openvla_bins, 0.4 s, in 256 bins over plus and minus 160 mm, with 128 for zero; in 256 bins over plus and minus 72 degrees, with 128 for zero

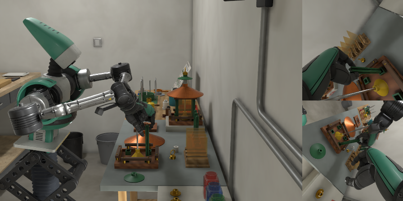R -40 120 1467, 47 85 25, -9 -23 97, 23, tips 15 21 124, 15 73 125, 7 43 74, -10 40 66, -21 39 60. L -18 123 1705, 3 83 56, -100 1 4, 4, tips 16 -33 124, 16 -59 125, 7 -45 62, -10 -43 55, -22 -42 51. Base. Camera 700, -1 -97 -23

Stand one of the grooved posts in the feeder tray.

128 128 128 128 128 128 62 128 128 128 128 128 128 128 128 128 128 128 128 128 128 128 128 139 131 128 128 128 0 128 128 128 128 128 128 128 128 128 128 128 128 128 128 128 128 128 128
